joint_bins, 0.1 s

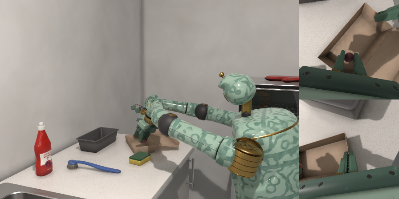R joints 108 32 -80 49 128 -88 6, 745 -246 38, 32 41 -85, 60 -78 -15, 2. L joints 121 -9 -96 56 114 -84 65, 648 -120 60, 40 -19 -89, -43 -90 0, 23. Torso joints 188. Camera 34 1313 552, 37 -91 -18, -93 -37 -1

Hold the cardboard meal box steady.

128 128 128 128 128 128 128 0 124 126 127 124 124 131 126 0 128
